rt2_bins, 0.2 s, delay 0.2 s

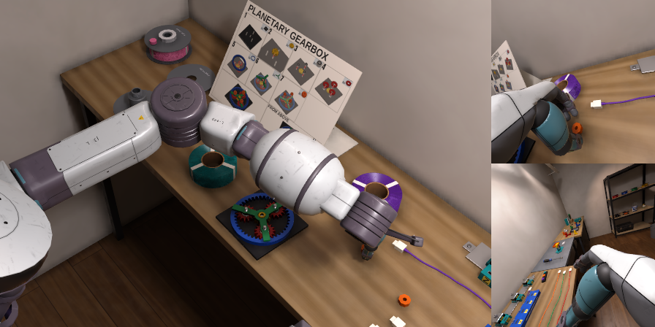R 647 -413 273, 77 14 -62, 16 -99 -2, 119, tips 21 -14 152, 30 130 154, 6 130 155. L 898 6 37, 0 1 -100, -61 -79 -1, 40, tips 21 -28 153, 34 -88 155, 9 -89 155. Base. Camera 318 -625 1143, 27 63 -72, 92 -39 0

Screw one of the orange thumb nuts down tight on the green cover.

0 128 128 128 128 128 128 0 128 128 128 128 128 128 128 128 128 129 128 124 128 128 128 168 128 128 128 128 128 128 128 128 128 128 128 128
